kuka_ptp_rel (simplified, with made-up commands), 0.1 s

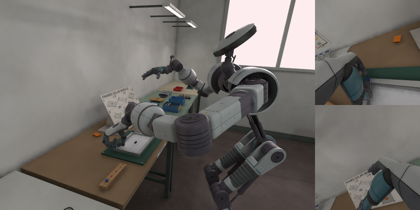R joints 24 65 30 138 -115 61 -80, 609 -338 1165, 49 76 -43, 82 -57 -9, 119, tips 21 -14 152, 30 130 154, 6 130 155. L joints 108 46 -91 107 43 -75 81, 783 170 833, -2 0 -100, -98 -21 2, 10, tips 24 -37 133, 26 -79 135, 9 -54 91. Torso joints 396. Camera 549 1076 1385, 0 -95 -30, -100 -1 4

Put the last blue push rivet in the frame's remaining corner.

R: PTP_REL {A1 -0.21, A2 -0.19, A3 -0.12, A4 0.04, A5 -0.22, A6 -0.06, A7 -0.09}
L: PTP_REL {A1 0.44, A2 0.72, A3 -0.53, A4 0.88, A5 -0.76, A6 0.56, A7 0.78}
L: GRIP(9.9)
SET_torso({t1 2.1})
